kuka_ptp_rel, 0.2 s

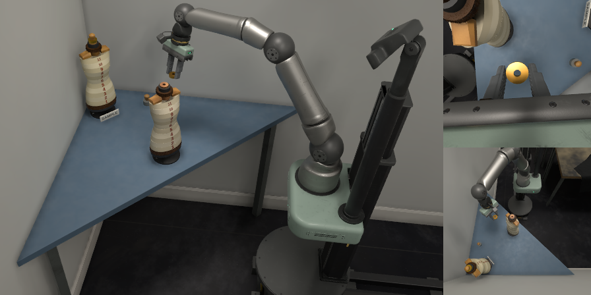R joints 29 32 3 65 13 81 -80, 606 -225 307, 16 20 -97, 79 -62 0, 33. Torso joints 392. Base. Camera 352 1249 1364, 3 -72 -69, -99 -9 6

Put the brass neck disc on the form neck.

PTP_REL {A1 -1.40, A2 -1.58, A3 -0.34, A4 -2.70, A5 -0.09, A6 3.56, A7 4.87}
GRIP(29.9)
